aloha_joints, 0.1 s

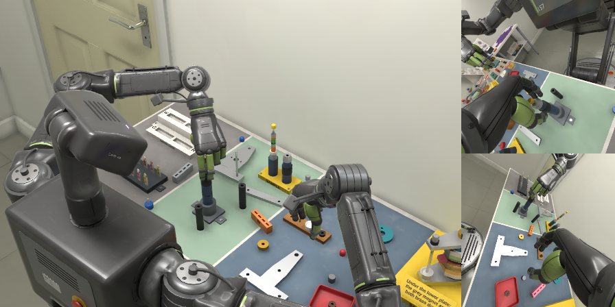R joints 79 74 -55 121 109 -76 -14, 377 -233 1003, 0 0 -100, 46 89 0, 46, tips 15 17 124, 24 77 125, 7 77 126, -10 40 66, -21 39 60. L joints 97 37 -91 88 132 -84 -76, 428 103 950, -1 0 -100, 59 81 -1, 34, tips 14 -22 124, 24 -71 125, 6 -72 125, -10 -41 62, -22 -40 56. Torso joints 337. Base. Camera -405 -712 1926, 59 51 -62, 63 -77 -3
[1.697, 0.648, -1.597, 1.540, 2.303, -1.462, -1.323, 0.36, 0.014, -0.022, 0.124, 0.024, -0.071, 0.125, 0.006, -0.072, 0.125, -0.010, -0.041, 0.062, -0.022, -0.040, 0.056, 1.377, 1.286, -0.963, 2.107, 1.903, -1.330, -0.244, 0.48, 0.015, 0.017, 0.124, 0.024, 0.077, 0.125, 0.007, 0.077, 0.126, -0.010, 0.040, 0.066, -0.021, 0.039, 0.060, 0.337, 0.000, 0.000, 0.000]

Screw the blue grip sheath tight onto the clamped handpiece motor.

[1.763, 0.793, -1.665, 1.756, 2.192, -1.141, -0.875, 0.35, 0.015, -0.023, 0.124, 0.024, -0.071, 0.125, 0.006, -0.072, 0.125, -0.010, -0.041, 0.064, -0.022, -0.040, 0.058, 1.377, 1.286, -0.963, 2.106, 1.903, -1.331, -0.245, 0.47, 0.015, 0.017, 0.124, 0.024, 0.077, 0.125, 0.007, 0.077, 0.125, -0.010, 0.040, 0.066, -0.021, 0.039, 0.060, 0.336, 0.000, 0.000, 0.000]
